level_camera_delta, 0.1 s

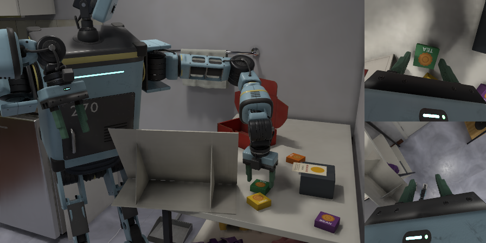R -284 301 828, 25 94 -23, -65 -1 -76, 51. L 264 602 1091, 9 99 14, 82 1 -57, 72. Base. Camera 641, -1 32 95, 100 3 0

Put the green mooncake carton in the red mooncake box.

R500501500500500500500 L501518503500500500500 B500500500
